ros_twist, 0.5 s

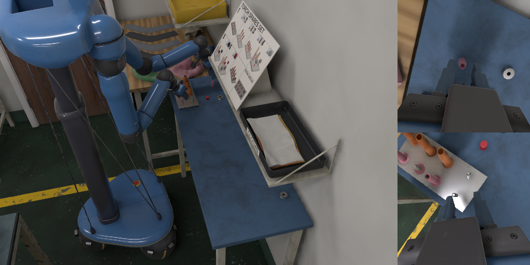R 419 78 87, 43 33 -84, 61 -79 0, 36. L 639 211 78, 28 1 -96, 5 -100 0, 32. Base. Camera 18 -1366 1196, 23 70 -68, 94 -35 -4

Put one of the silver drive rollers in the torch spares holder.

right_twist: {linear: {x: 0.034, y: -0.200, z: 0.003}, angular: {x: -0.01, y: 0.02, z: -0.31}}
right_gripper: {position: 0.036}
left_twist: {linear: {x: 0.001, y: 0.000, z: -0.008}, angular: {x: 0.00, y: 0.00, z: 0.00}}
left_gripper: {position: 0.032}
cmd_vel: {linear: {x: 0.000, y: 0.000}, angular: {z: 0.000}}
